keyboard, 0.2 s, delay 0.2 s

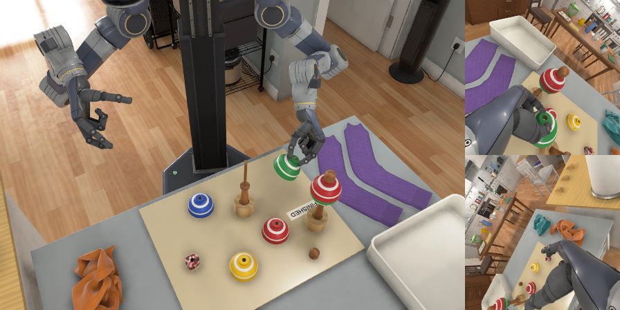R -265 633 626, 92 31 -26, -39 51 -77, 96, tips 15 -9 124, 24 102 126, 6 102 126, -10 40 66, -22 39 60. L 172 814 669, -57 48 -67, -82 -43 38, 10, tips 15 -29 124, 15 -63 125, 6 -45 64, -10 -43 57, -22 -42 51. Base. Camera 1016, 0 77 64, 100 0 0

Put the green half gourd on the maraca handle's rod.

R> d40 f7 s14 i2 q2 l8 L> a19 r27 s11 k2 e1 j8 x10 little 0 0 -1
